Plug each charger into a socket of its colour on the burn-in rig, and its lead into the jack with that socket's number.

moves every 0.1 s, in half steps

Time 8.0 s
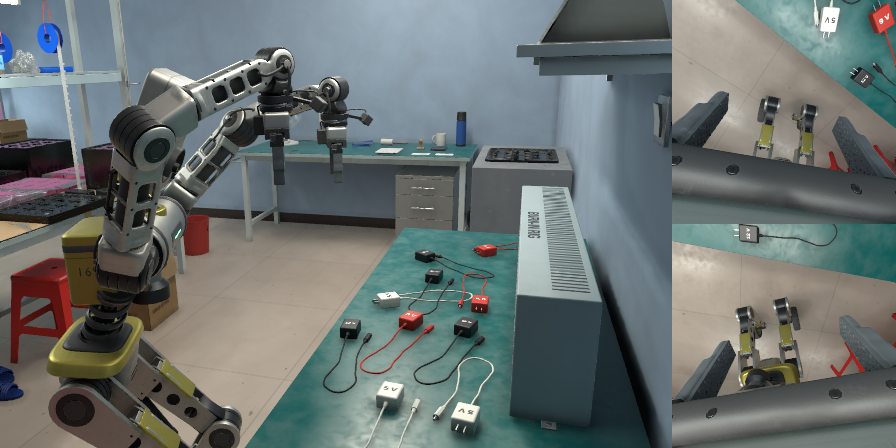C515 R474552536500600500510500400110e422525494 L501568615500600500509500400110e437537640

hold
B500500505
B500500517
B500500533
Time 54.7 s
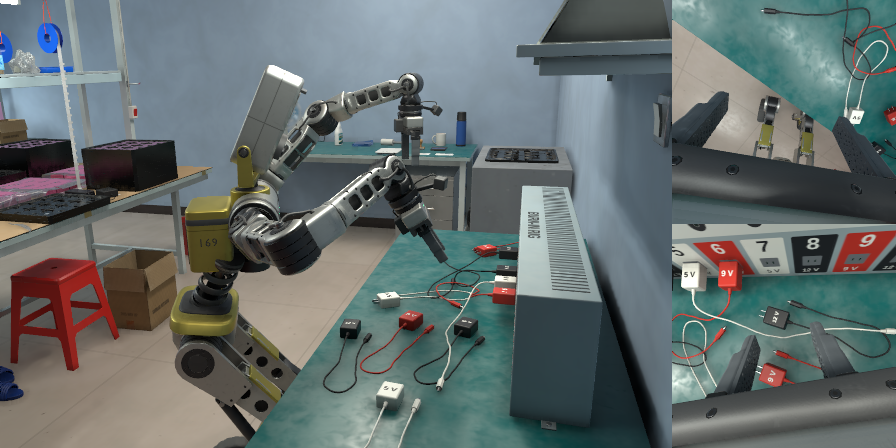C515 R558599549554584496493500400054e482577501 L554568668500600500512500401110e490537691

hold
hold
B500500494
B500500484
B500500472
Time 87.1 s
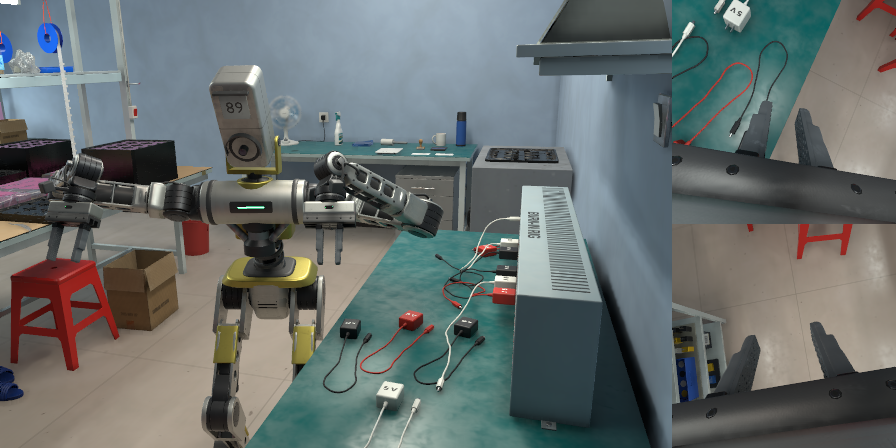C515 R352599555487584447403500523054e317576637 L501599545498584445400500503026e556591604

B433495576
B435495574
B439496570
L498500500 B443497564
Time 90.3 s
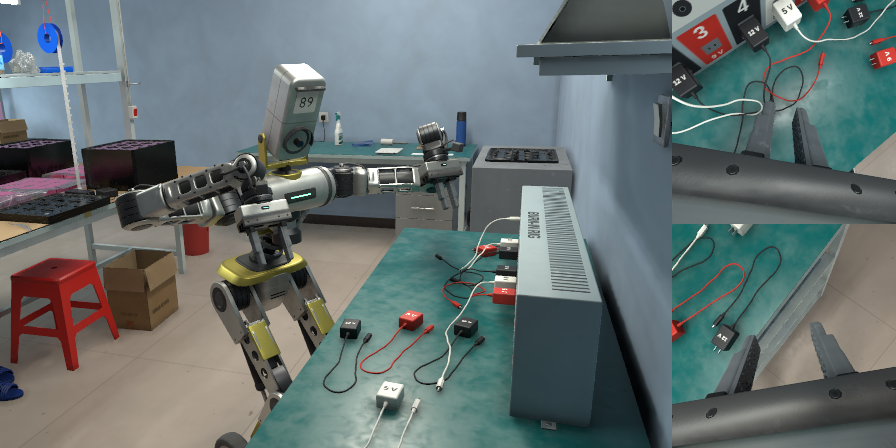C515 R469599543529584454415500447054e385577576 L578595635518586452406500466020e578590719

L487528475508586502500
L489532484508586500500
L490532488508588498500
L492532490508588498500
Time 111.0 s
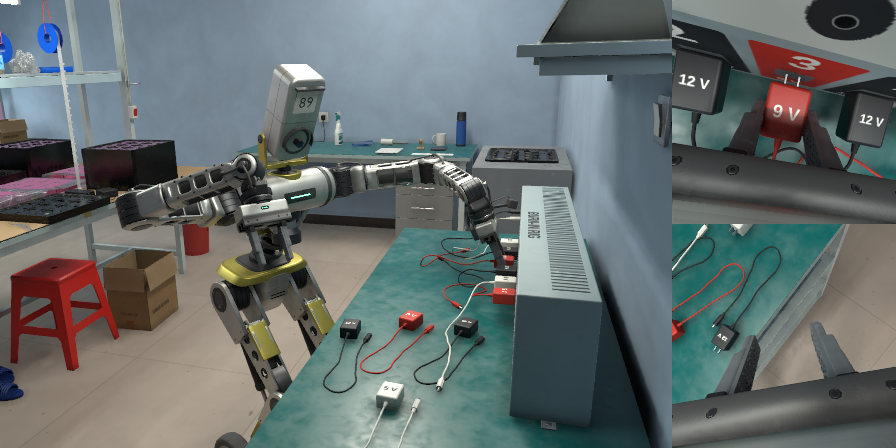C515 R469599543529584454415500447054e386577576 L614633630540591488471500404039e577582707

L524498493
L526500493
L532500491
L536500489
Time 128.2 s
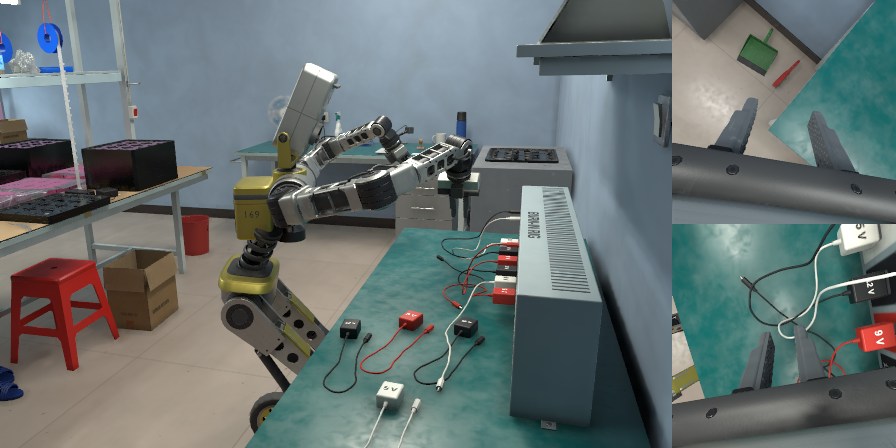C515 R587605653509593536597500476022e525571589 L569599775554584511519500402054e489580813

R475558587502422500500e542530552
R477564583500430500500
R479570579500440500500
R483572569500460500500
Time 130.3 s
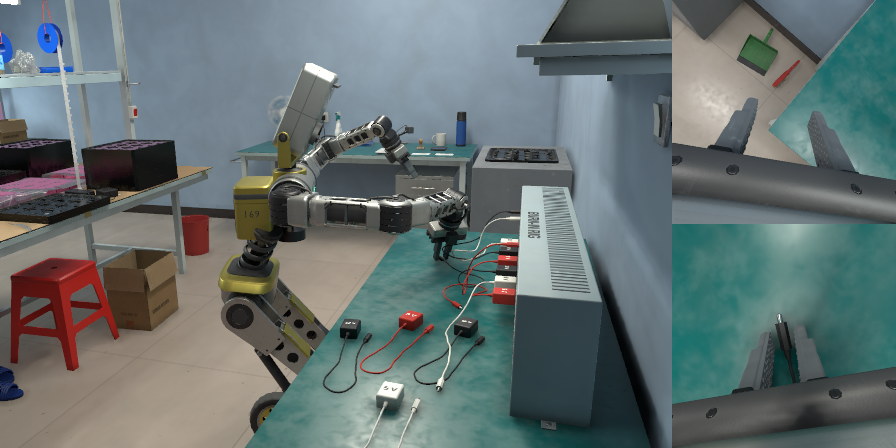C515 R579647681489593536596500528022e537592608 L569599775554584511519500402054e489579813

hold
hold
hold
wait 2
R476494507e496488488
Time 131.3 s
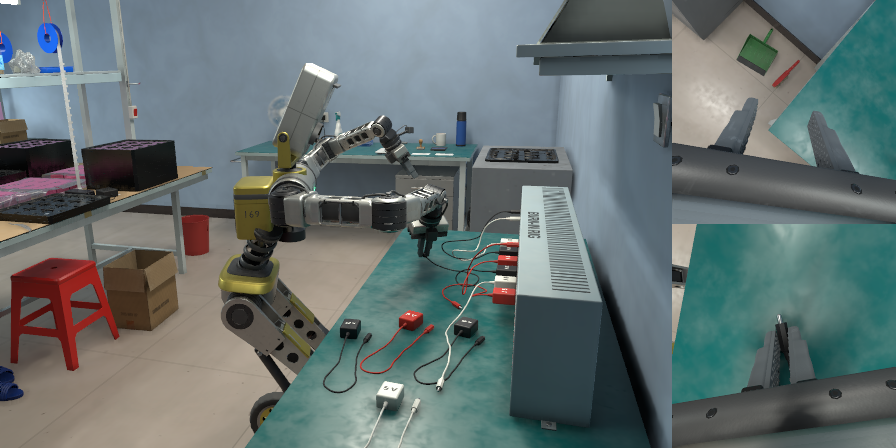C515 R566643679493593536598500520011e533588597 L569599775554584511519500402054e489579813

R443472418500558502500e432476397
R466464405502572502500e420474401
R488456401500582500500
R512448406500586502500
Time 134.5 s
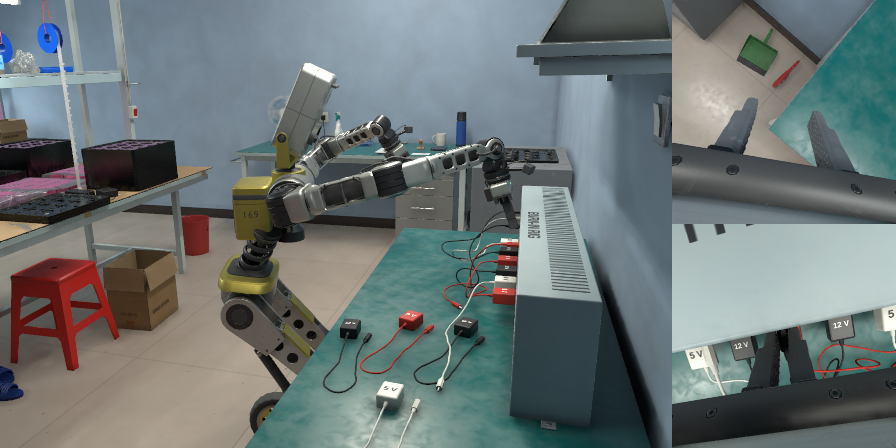C515 R620607629532594489470499405011e535570612 L568599775554584511519500402054e489580813

R524502493
R512500496
R498500500
R496500502
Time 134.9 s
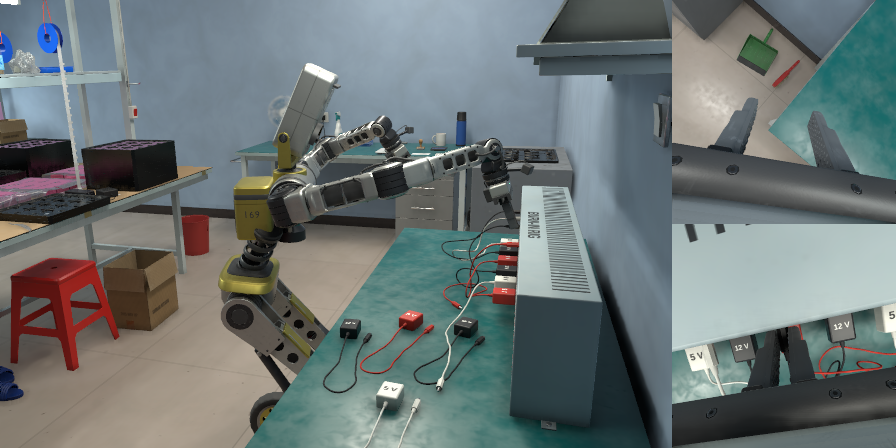C515 R620607629534593489470500405011e535569609 L569599775554584511519500402054e489580813

hold
hold
R498500502500498500511
hold
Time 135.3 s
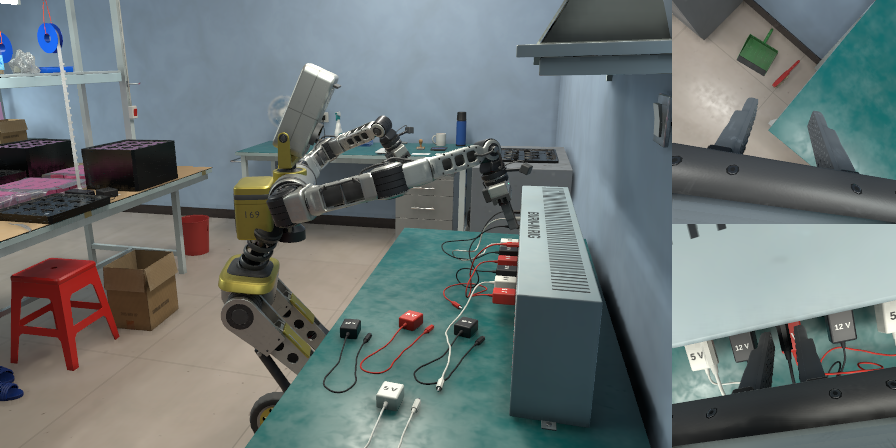C515 R619607629536593489471500404022e534569608 L569599775554584511519500402054e489580813

hold
hold
R498496500
R488476498
R474456489500502500500
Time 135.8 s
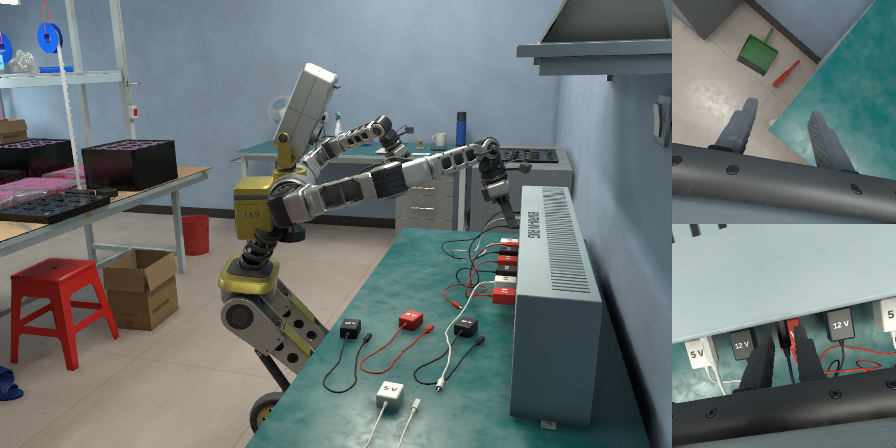C515 R618605629536593489471500404022e534568607 L569599775554584511519500402054e489580813

R459446464500506500500
R448446440500510500506e460468440
R445458418500520500500e453474432
R443474408500528498500e453488430
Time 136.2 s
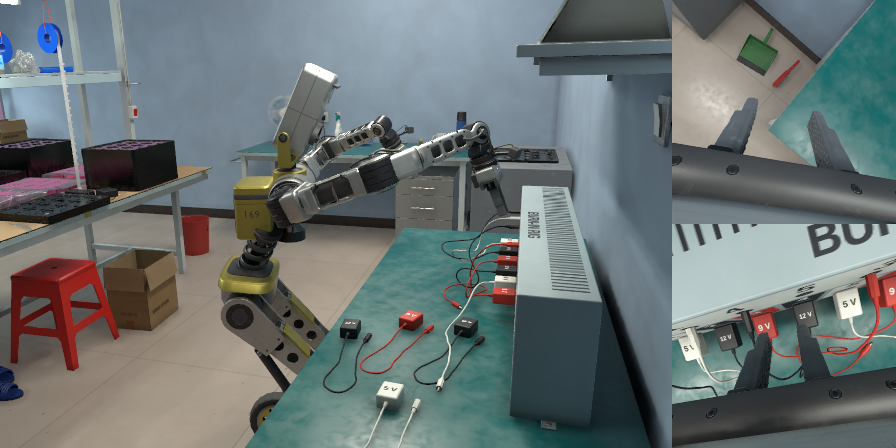C515 R608594617535592486462500407028e526562595 L569599775554584511519500402054e489579813

R446490400500534498500e453498432
R446498398498538498500
R448504396498542498500
R448510396498546500500
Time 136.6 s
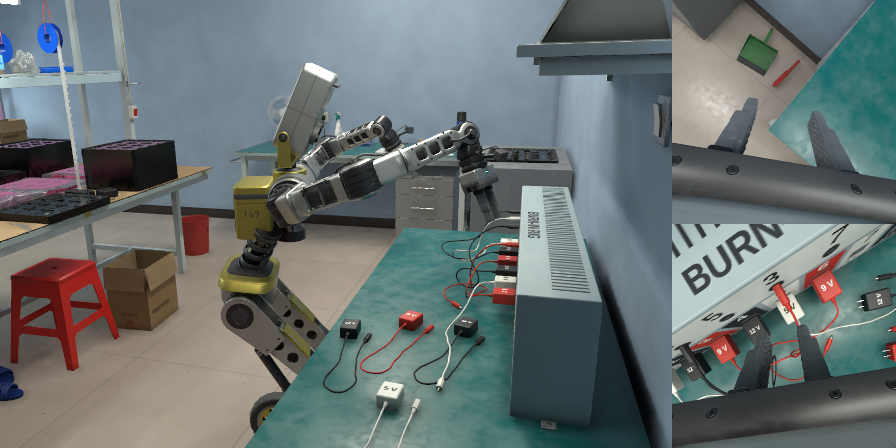C515 R596593595532592475438500422028e515563581 L569599775554584511519500402054e489579813

R448514396498548500500
R450518398496550498500e459510464
R450522398496550498500
R450522398496550498500
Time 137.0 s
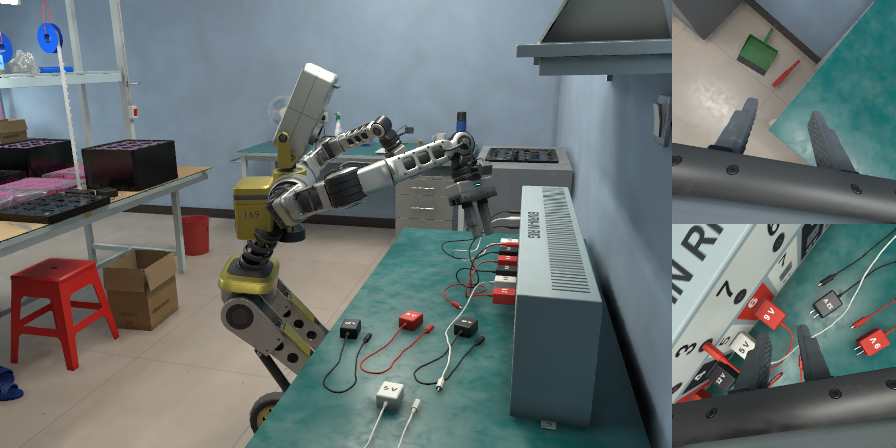C515 R585597572522591463414500450028e506566573 L569599775554584511519500402054e489580813

R450528400496550500500
R450532400496550500500
R450534402496548500500
R452536402496546500500e479516483
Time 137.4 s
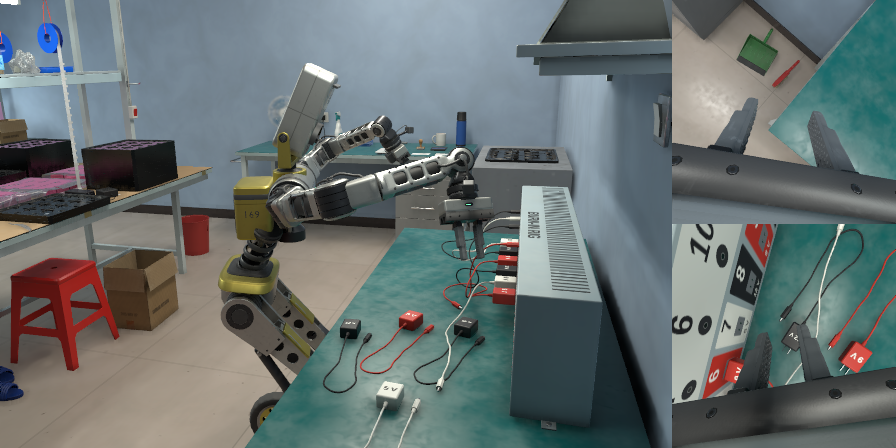C515 R574603550507589456401500485028e500572567 L569599775554584511519500402054e489580813

R454540404496544500500e482514487
R453542406496542500500e486516489
R453546408496538500500
R455550410496532502500
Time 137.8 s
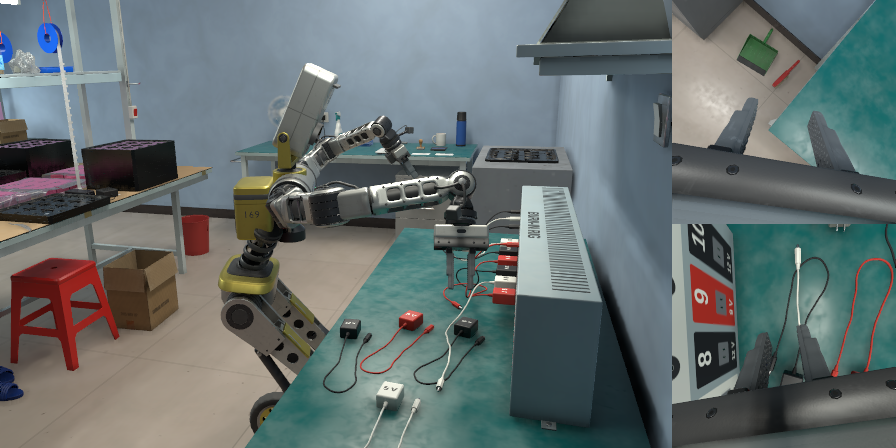C515 R563613529492588454401500517028e497575565 L569599775554584511519500402054e489580813

R457556412498524502500
R461558416498516500500
R467556427498510500500
R474554441
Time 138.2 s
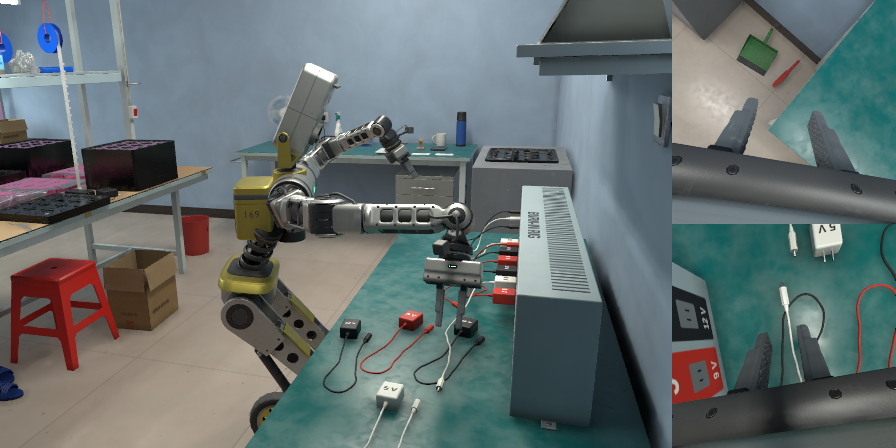C515 R555625511485588454405499531028e496581563 L569599774554584511519500402054e489580813

R484548459
R489538474500498498500
R496522488
hold
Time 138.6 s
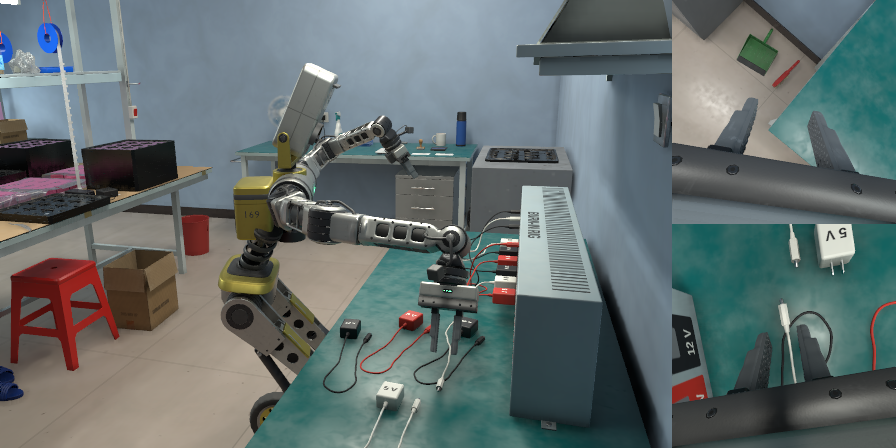C515 R552633505485588454405500531028e496584563 L569599775554584511519500402054e489580813

R500500500
hold
R498502498500500500492
R495512484500502500500
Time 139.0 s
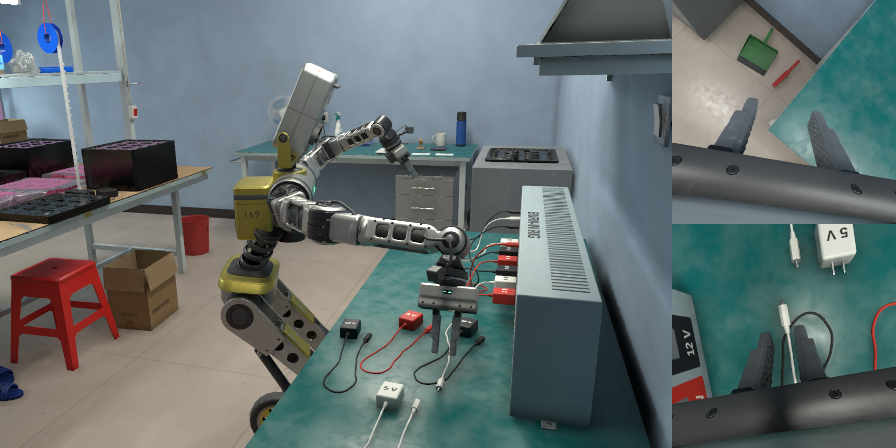C515 R552634504485588454405500530023e496584563 L569599775554584511519500402054e489580813

R489526468500504500500
R487540465
R489544470
R493540474
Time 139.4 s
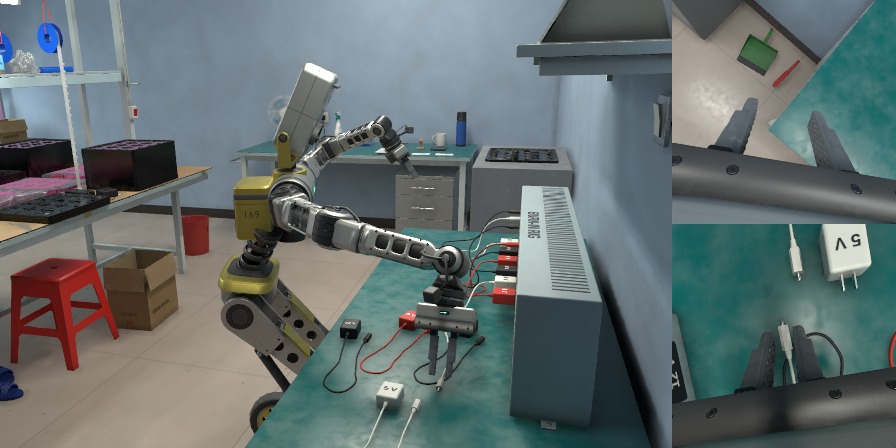C515 R549642498484588454405500532020e499587564 L569599774554584511519500402054e489580813

R495532480
R496522490
R498510496
R502502504
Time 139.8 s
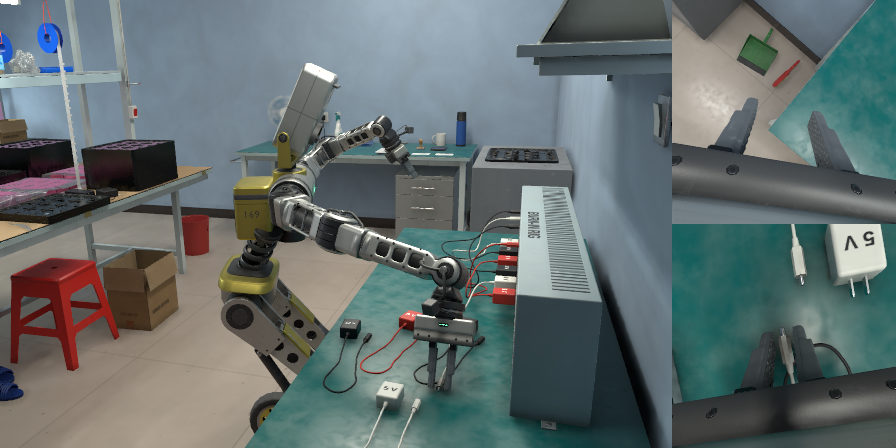C515 R548647495485588454405500532020e501590565 L569599775554584511519500402054e489580813

R504502510
R505502514500502500500e496490498 Le500500500
R505502516500502500480
R506502512
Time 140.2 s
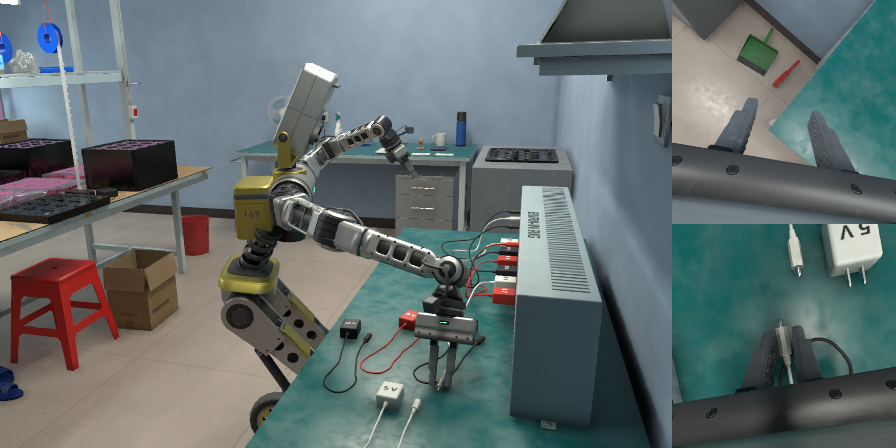C515 R549646497484587454406500533011e500588565 L569599775554584511519500402054e489580813

hold
hold
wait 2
R505480514
R511456530500498500500
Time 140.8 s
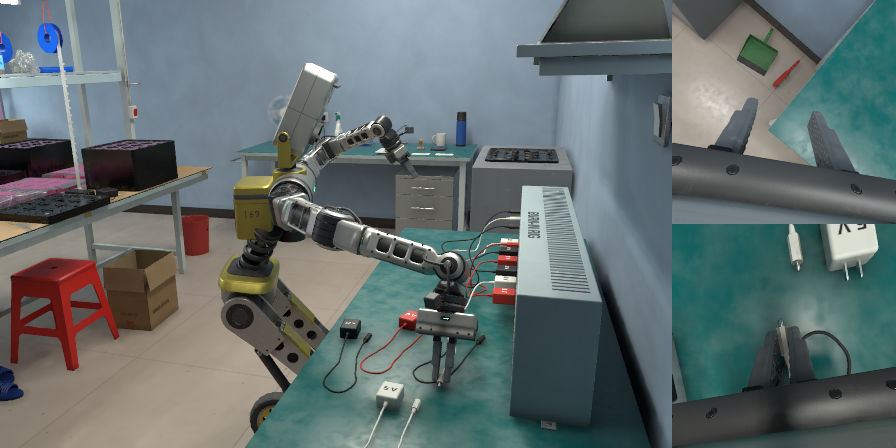C515 R550644500484587454405500532011e499588564 L569599774554584511519500402054e489580813

R516438551500494500500
R521434569500486500500
R525434581500476500500
R529438589502468500500
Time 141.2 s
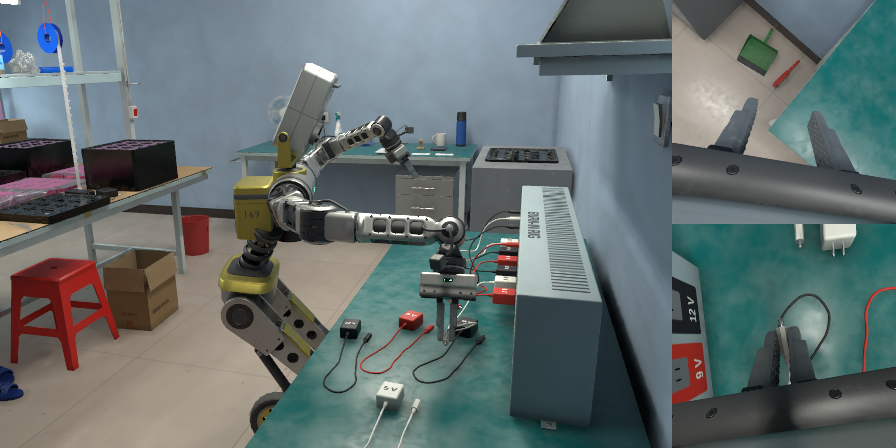C515 R555629515491587452402501519011e491583561 L569599775554584511519500402054e489580813

R533444593502462502500
R532448595500456502500e484484497
R532454597500452500500
R534456601502448500500
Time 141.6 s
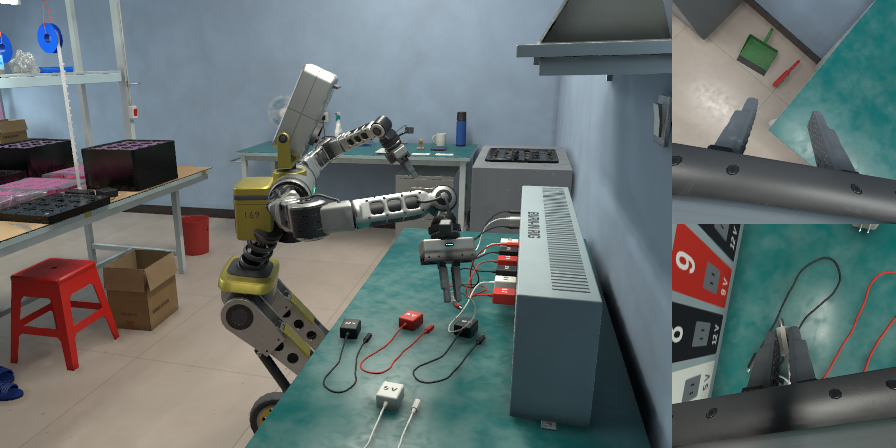C515 R562618536508587452401501485011e487580560 L569599775554584511519500402054e489580813

R538460602502446502500
R540462604500444502500
R538466606500444500500
R538468606502444500500
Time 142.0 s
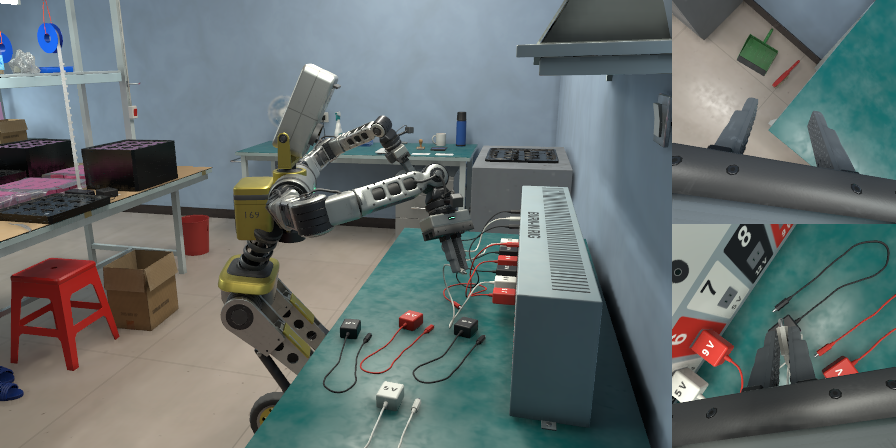C515 R570611556524587457413500450011e488578561 L569599775554584511519500402054e489580813

R540470606502446500500e522478511
R542474608502448500500e527472515
R544478608500450500500e537472521
R546482606500452500500e539476523
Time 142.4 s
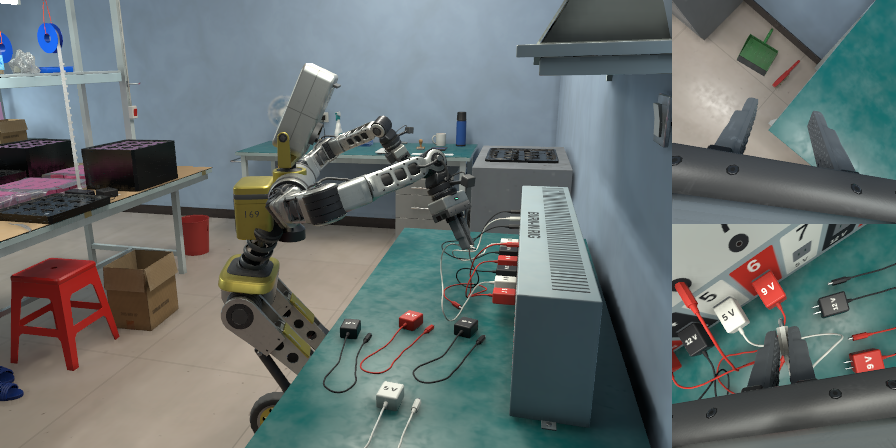C515 R580604583540587472443499418011e495573564 L569599775554584511519500402054e489580813

R550486604502456500500e547476530
R554488602502460500500
R564496596500468500500
R573504585500478498500
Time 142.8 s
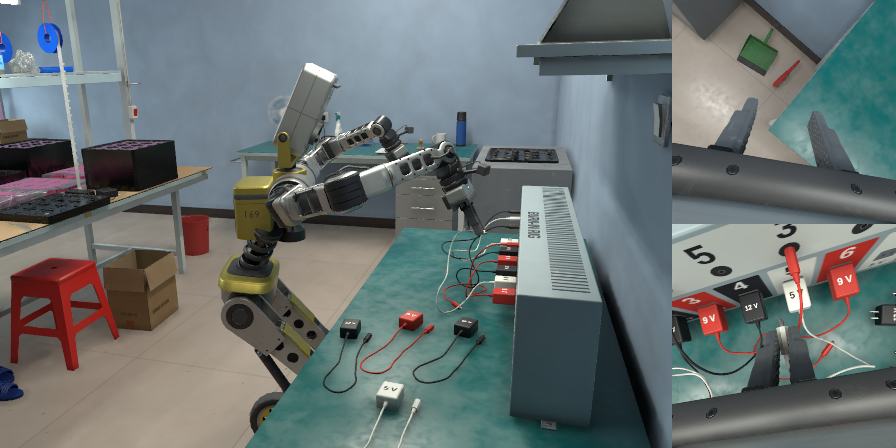C515 R593603604545588484467499405011e507568573 L569599775554584511519500402054e489580813

R576514559500488498500
R575518533
R564518508e539500539
R546514496
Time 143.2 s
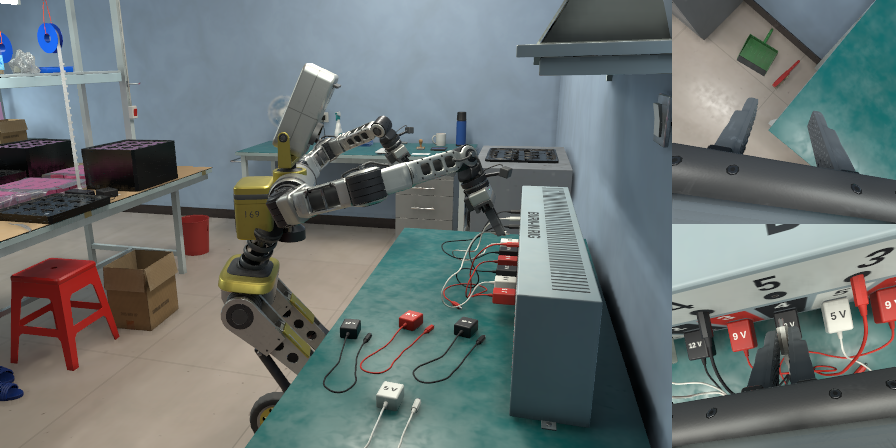C515 R607606611546588486471500404011e519567583 L569599775554584511519500402054e489580813

R524506493
R508502496
hold
hold
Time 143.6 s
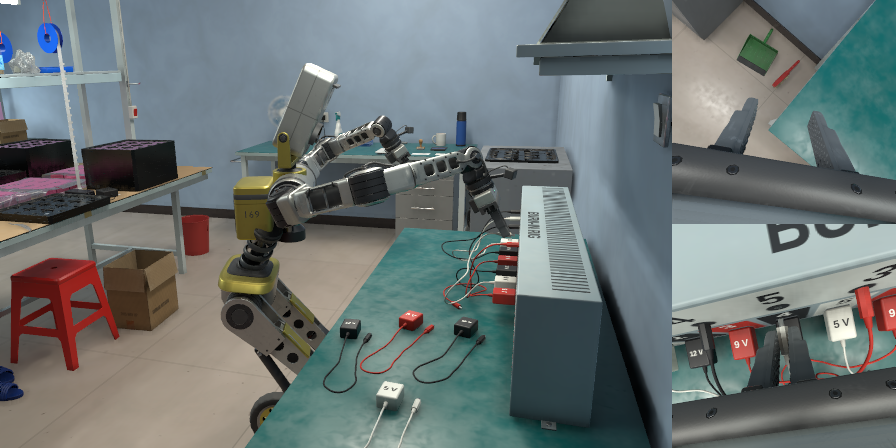C515 R610607610547587486471500404011e521568585 L569599775554584511519500402054e489580813

hold
hold
R500500498
hold
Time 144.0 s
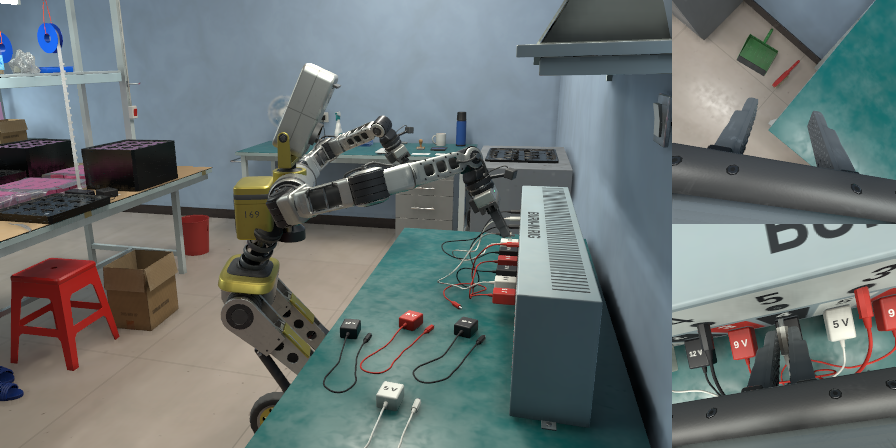C515 R610607610546587486471500404011e521568585 L569599775554584511519500402054e489580813

hold
hold
hold
hold
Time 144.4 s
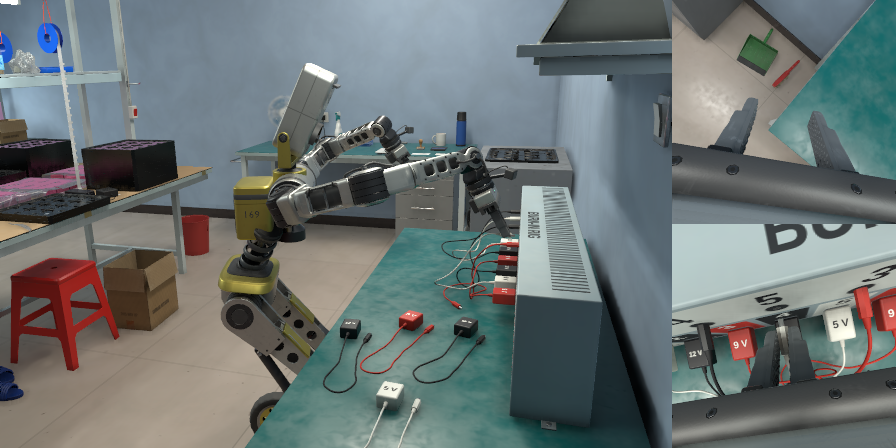C515 R610607610546587486471500404011e521568585 L569599775554584511519500402054e489580813

hold
hold
hold
hold
R506500498
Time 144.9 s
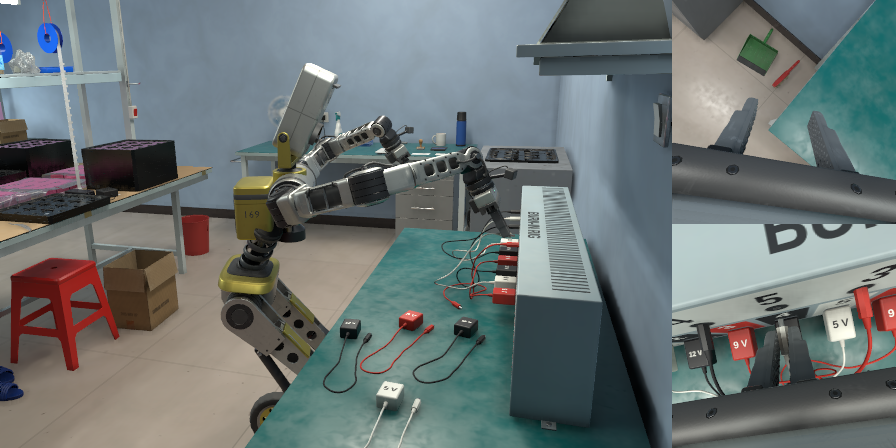C515 R610607610546587486471500404011e521568585 L569599775554584511519500402054e489580813

R514500497
R516500497
R516500497
R514500495
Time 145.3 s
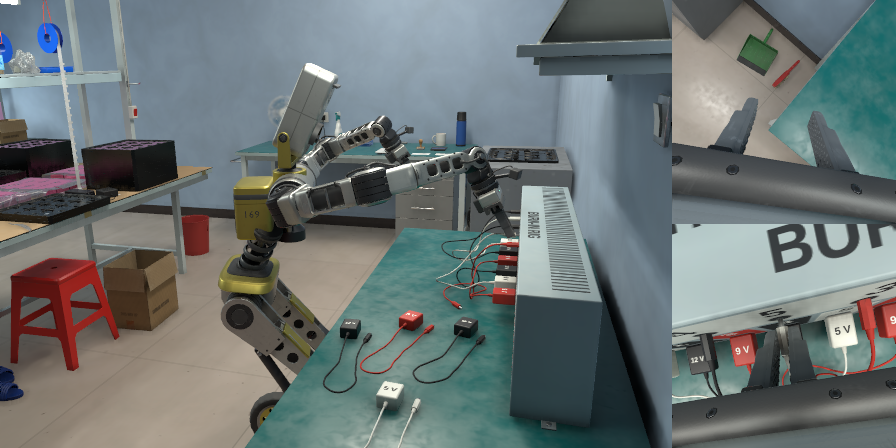C515 R613607609546588486471500404011e522568587 L569599775554584511519500402054e489580813

R516500495500500500500
R518502493
R522502493
R526502491
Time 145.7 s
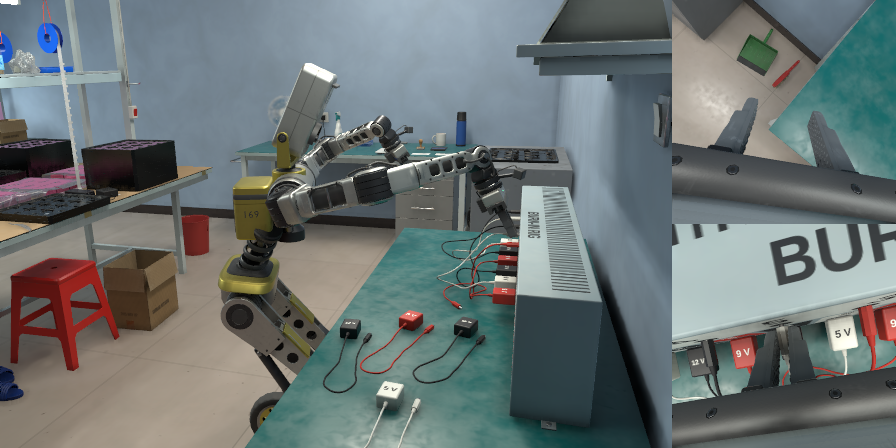C515 R614607609545588486471500404011e524569589 L568599775554584511519500402054e489580813

R524502491
R524502491
R522502491
R508502496
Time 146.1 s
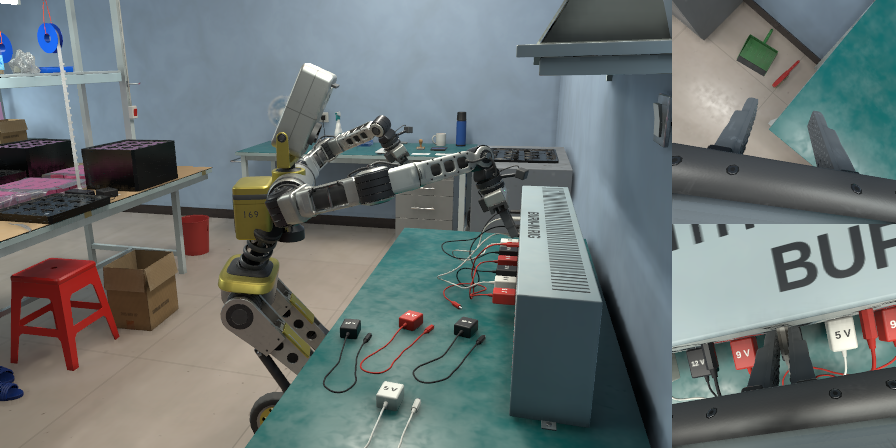C515 R615607609543589486471499404011e525569590 L568599775554584511519500402054e489580813

R496502500
R494500502
R494500502
hold
hold
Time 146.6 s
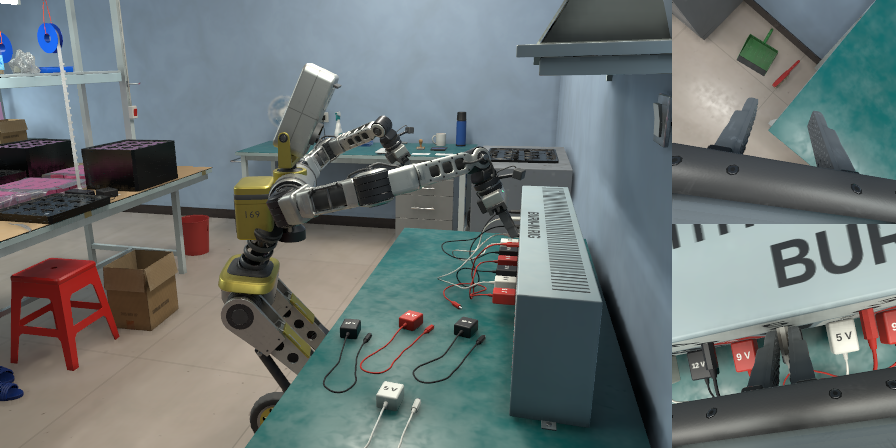C515 R615607609547587486471500404011e523569588 L569599775554584511519500402054e489580813

R494500502500500502515
hold
hold
hold
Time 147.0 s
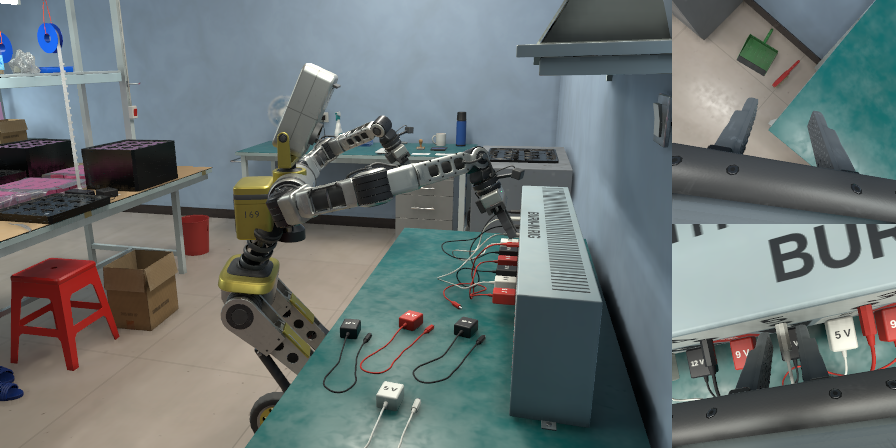C515 R614607609546587485471500404026e523569588 L569599775554584511519500402054e489580813

R494490502
R484472505
R470456511500494498500
R453446518500488498500e467474475
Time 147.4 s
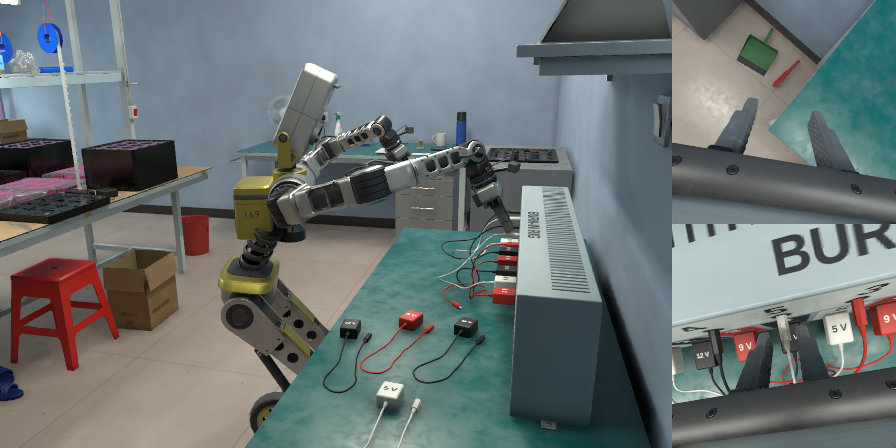C515 R610602610547587486472500404026e521567586 L569599775554584511519500402054e489580813

R437450524500484496500e457476466
R425466531500480496500e452488458
R417486535498476496500
R412502539498476496500
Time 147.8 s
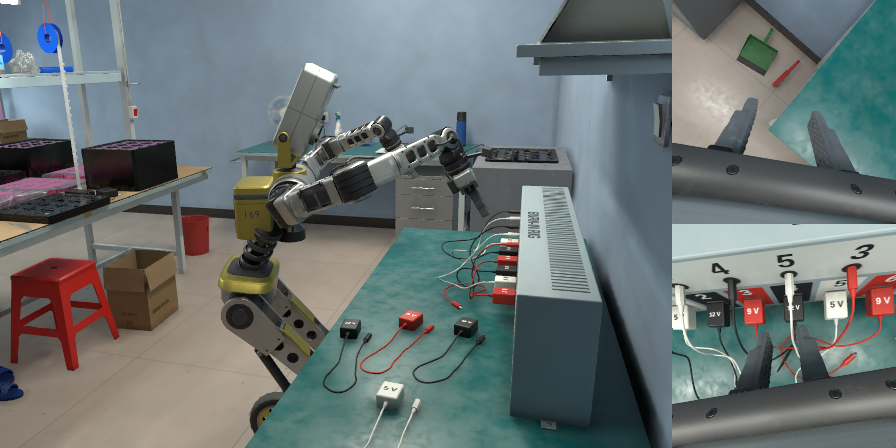C515 R597594616551586492484500401026e511564577 L569599775554584511519500402054e489580813

R416514539500478496500
R425522533502484496500
R437522528502490498500
R447518524
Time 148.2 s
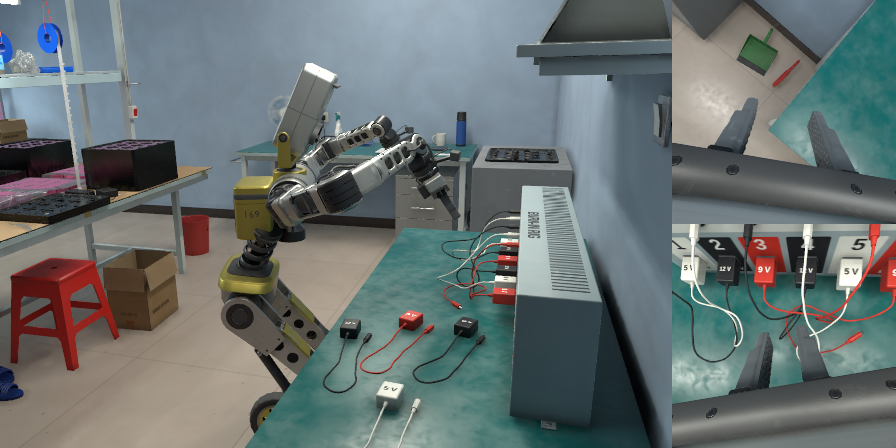C515 R579597623555584499498500400026e503568570 L569599775554584511519500402054e489580813

R463514517
Re494494500
hold
hold
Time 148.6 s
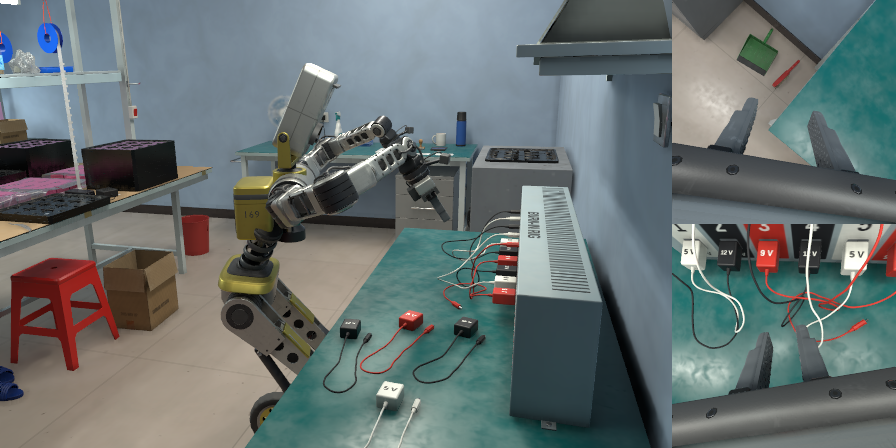C515 R573599626555584500499500400026e501567569 L569599775554584511519500402054e489580813

R500500500
B500500502
B500500507
B500500514
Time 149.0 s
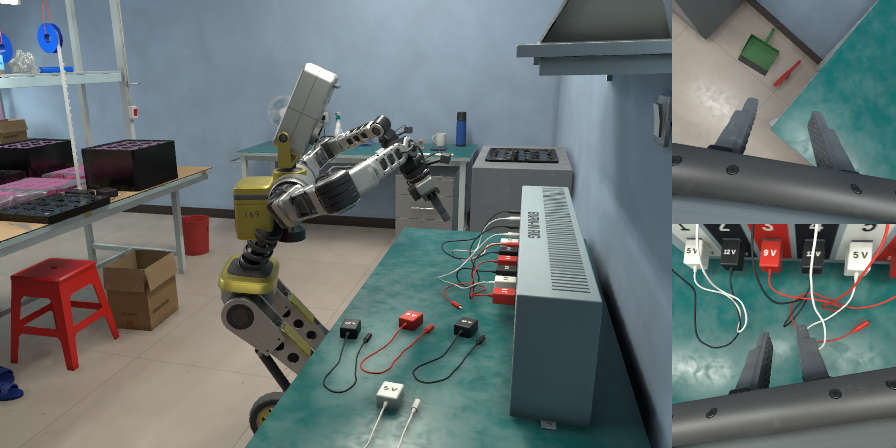C515 R574599627554584501500501400026e502567570 L568599775554584511520500402054e488580813

B500500522
R502500502 B500500530
L498500502 B500500537
B500500544
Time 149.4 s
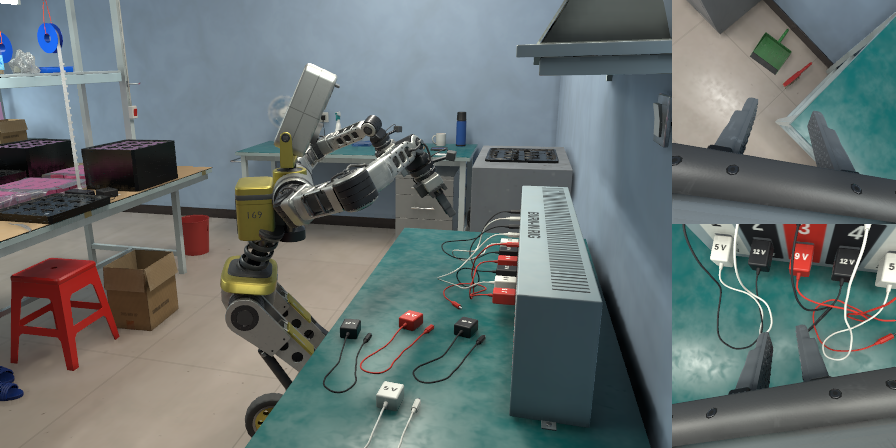C515 R579599638554584505509501400026e512567574 L560599785552584516529500404054e477580815

B500500551
B500500557
R500500502 B500500562
B500500566
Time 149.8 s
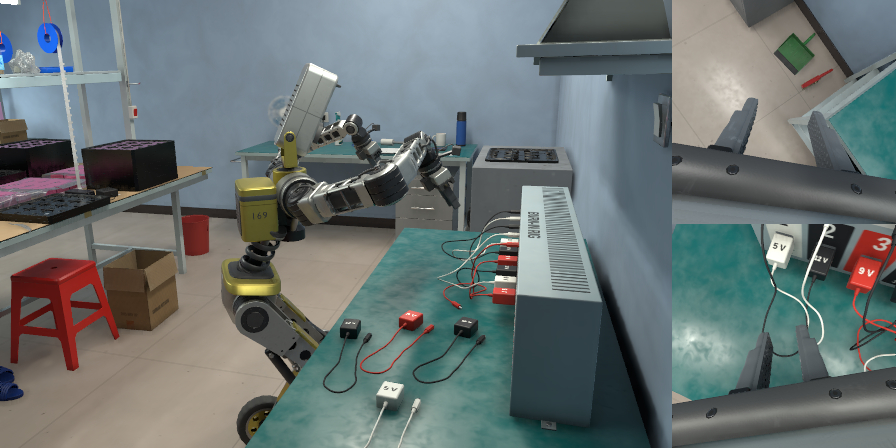C515 R585599660552584514526501403026e530567586 L541599802549584524544500410054e454580817

L500500502 B500500571
B500500575
B500500578
B500500580
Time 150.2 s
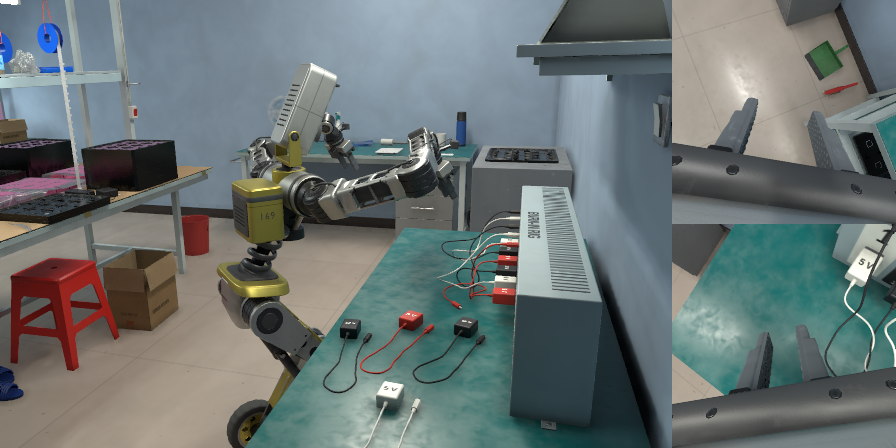C515 R588599694547584527550500413026e551567606 L509599820541584536566500425054e425580814

B500500581
L498500500 B500500582
B500500583
B500500583
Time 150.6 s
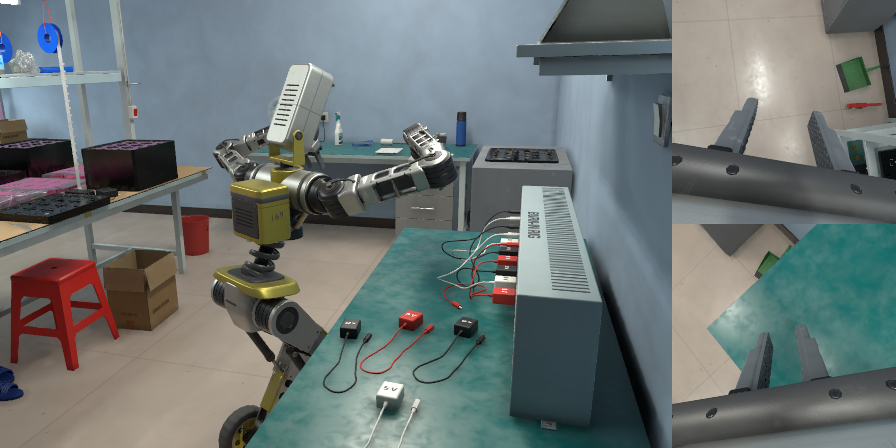C515 R582599727539584538570500428026e568567633 L474599830531584545583500444054e394580803

B500500581
B500500579
B500500576
B500500573
